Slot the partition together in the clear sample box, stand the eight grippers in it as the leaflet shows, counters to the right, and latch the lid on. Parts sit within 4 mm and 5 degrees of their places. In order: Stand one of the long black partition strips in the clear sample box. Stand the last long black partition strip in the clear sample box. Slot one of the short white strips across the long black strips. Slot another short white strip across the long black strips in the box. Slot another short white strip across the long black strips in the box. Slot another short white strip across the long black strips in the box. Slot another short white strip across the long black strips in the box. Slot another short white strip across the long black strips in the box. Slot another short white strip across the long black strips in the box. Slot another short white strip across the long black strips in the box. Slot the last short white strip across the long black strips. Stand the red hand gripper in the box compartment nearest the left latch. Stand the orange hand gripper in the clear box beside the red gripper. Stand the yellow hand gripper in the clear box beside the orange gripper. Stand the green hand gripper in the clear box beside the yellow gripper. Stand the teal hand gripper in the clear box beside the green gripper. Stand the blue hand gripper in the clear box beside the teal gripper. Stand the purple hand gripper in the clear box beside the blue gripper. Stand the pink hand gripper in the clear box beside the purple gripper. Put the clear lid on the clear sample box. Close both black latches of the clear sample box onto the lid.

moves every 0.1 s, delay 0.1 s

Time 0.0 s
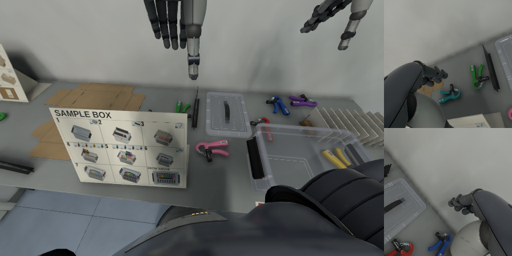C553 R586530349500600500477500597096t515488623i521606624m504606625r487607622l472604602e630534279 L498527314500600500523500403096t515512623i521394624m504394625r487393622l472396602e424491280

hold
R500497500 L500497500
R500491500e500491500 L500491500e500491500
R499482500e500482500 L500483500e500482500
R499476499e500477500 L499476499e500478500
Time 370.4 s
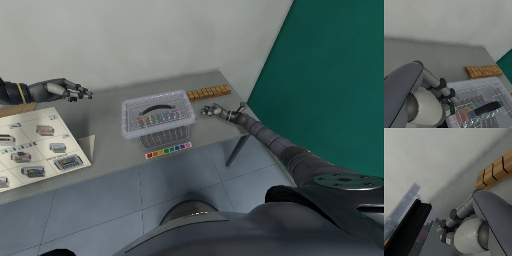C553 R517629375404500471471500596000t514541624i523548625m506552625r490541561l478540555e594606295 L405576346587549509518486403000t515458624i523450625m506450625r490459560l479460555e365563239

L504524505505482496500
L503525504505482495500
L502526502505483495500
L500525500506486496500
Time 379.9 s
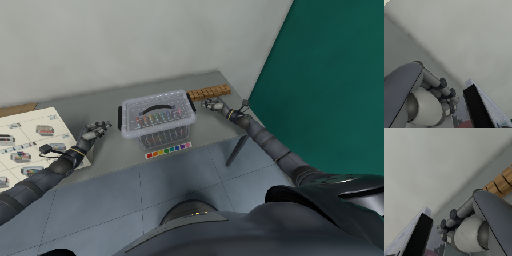C553 R516614375400500500500500600000t513544624i524547625m506554625r490542558l478541552e599612279 L405614340583500555555500417000t515457623i524449626m506451625r490456555l478457550e369581224

Rm500499500 Lm500500499r500502504l501502504
Rt501502499i501502500 Lt501498499i500499500
R502497496t501497501i502507502m500503501r500500501l500500501 L500496496t501503500i502492502m500495501r500501502l501501502
R506492491t501481502i503521503m500516501r500500502l500500502 L500492489t500517502i503482503m501481503r500502503l501502503
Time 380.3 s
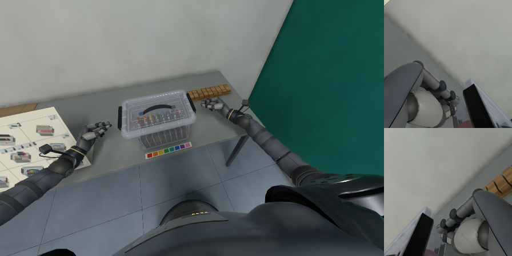C553 R516614374400500500500500600000t513544623i524548625m506554625r490541561l479540555e600612279 L405614340583500555555500417000t515459623i524451625m505450624r490458559l478459554e369581224

R510488487t501468501i502534502m500528501r500498503l501498503 L500488484t500530501i502471502m501474502r500501507l501502503
R511486485t501468500i502530500m500523500r500498504 L500486481t500529500i502470500m501473500l501502503
R511486485t500480499i500520497m500517499r500499503l501499502 L499486481i499479498m500481498l500500502
R511486485t500491499i498510497 L499487481i498488497l500500502
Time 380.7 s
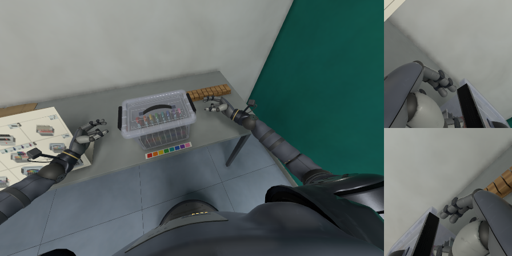C553 R521608368400500500500500600055t514511625i527581627m506581626r490539565l479538558e607608274 L404608332583500556556500417054t515489624i526420627m506420626r490460565l479462557e366574217

R511486485i498504499r500501501l500501501 L499486481t500502500i498496498
R512486485t501500500i498501499 L500485481
R511487486i499500500e514489489 L500487483l500499501
R509489488e511490491 L499490486
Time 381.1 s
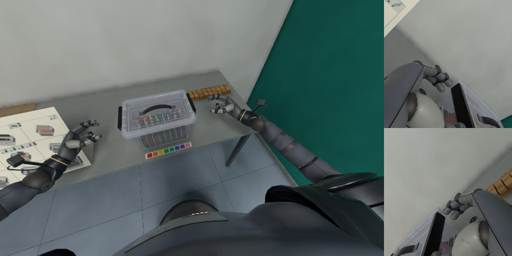C553 R525603362400500500500500600061t514509624i524584625m506585626r490540566l479539559e613604270 L404603325583501556556500417060t515491624i524416625m506416625r490459566l479462559e365566213

R505493493e506494494 L499493491
Re502499498
hold
hold
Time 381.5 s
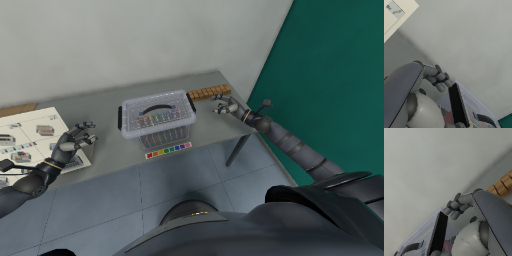C553 R527600360400500500500500600060t515509624i524585626m506585625r490540566l479539559e616601267 L404600322583500555555500417060t515491624i524416625m506416625r490459566l479461559e364560211

hold
hold
hold
hold
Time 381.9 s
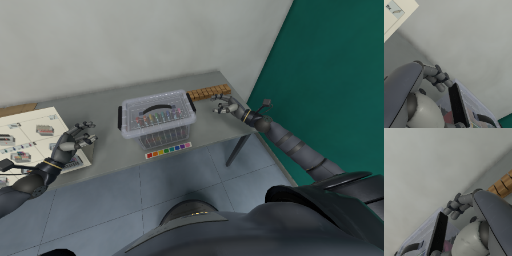C553 R527600360400500500500500600060t515509624i524585626m506585625r490540566l479539559e616601267 L404600322583500555555500417060t515491624i524416625m506416625r490459566l479461559e364560211

hold
hold
hold
hold
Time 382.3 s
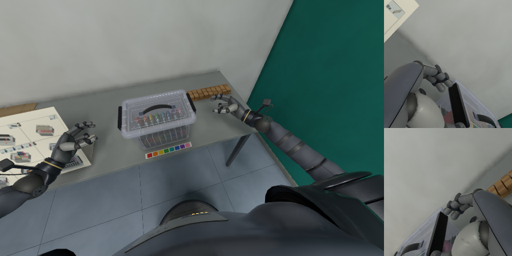C553 R527600360400500500500500600060t515509624i524585626m506585625r490540566l479539559e616601267 L404600322583500555555500417060t515491624i524416625m506416625r490459566l479461559e364560211

done
